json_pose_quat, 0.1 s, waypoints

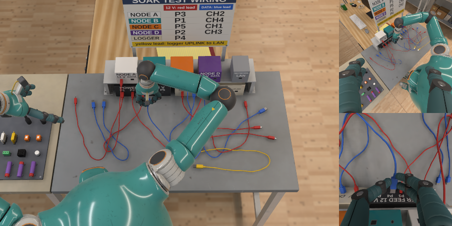R 412 -337 986, 6 3 -100, 38 93 4, 7, tips 0 -16 144, 12 8 145, -12 8 146. L 295 29 1414, 19 -60 -78, -95 -30 0, 126, tips 0 75 145, 12 -74 147, -12 -74 147. Base. Camera -440 -32 2433, 45 -22 -86, -46 -89 -2
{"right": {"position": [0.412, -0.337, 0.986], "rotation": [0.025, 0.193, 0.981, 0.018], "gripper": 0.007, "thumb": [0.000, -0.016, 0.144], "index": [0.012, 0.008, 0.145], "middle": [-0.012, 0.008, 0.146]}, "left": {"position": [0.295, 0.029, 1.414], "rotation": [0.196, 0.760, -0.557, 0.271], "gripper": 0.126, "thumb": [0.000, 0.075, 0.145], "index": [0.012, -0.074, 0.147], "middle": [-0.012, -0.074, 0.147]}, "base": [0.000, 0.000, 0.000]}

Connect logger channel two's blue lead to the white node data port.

{"right": {"position": [0.421, -0.319, 1.006], "rotation": [0.022, 0.215, 0.976, 0.017], "gripper": 0.000, "thumb": [0.000, 0.000, 0.137], "index": [0.012, -0.003, 0.140], "middle": [-0.012, -0.005, 0.140]}, "left": {"rotation": [0.196, 0.762, -0.555, 0.270]}}
